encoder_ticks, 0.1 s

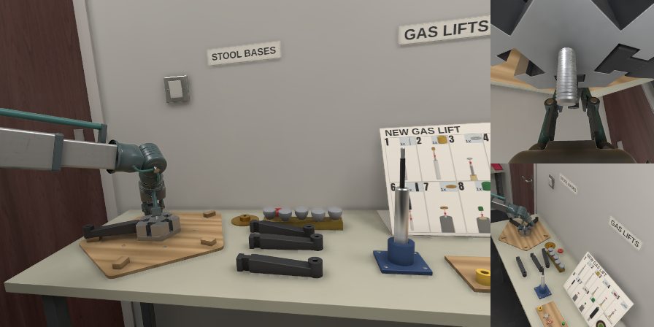R joints 64 76 104 99 35 -66 -80, 462 -568 45, 57 4 -82, -8 100 0, 27. Torso joints 662. Base. Camera -498 -563 343, 93 -32 -17, -33 -94 -7
2775,2914,104,99,2450,1294,1135,27,662,0,0,2048

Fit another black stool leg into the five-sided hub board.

2776,2913,104,99,2450,1295,1134,41,662,0,0,2048
